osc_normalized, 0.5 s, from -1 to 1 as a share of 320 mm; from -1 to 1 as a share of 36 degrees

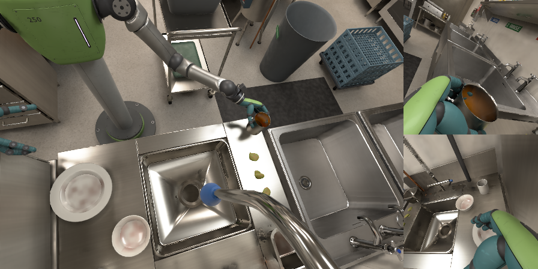R 487 -99 341, 3 79 -61, 93 -25 -28, 96, tips 15 -12 123, 21 106 124, 4 106 125, -13 107 122, -28 104 102. L 594 691 119, 94 2 -34, 2 -100 0, 66, tips 15 -6 124, 21 -86 125, 4 -88 125, -13 -89 121, -28 -86 110. Camera 799 205 882, -28 25 -93, 33 93 15

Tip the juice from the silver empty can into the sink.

[0.000, 0.000, 0.000, 0.000, 0.000, 0.000, -1.00, 0.000, 0.000, 0.000, 0.000, 0.000, 0.000, 0.000, 0.000, 0.000, 0.000, 0.000, 0.000, 0.000, 0.000, 0.000, 0.063, -0.150, 0.001, 0.189, 0.145, -0.127, -0.08, 0.000, 0.000, 0.000, 0.000, 0.000, 0.000, 0.000, 0.000, 0.000, 0.000, 0.000, 0.000, 0.000, 0.000, 0.000]
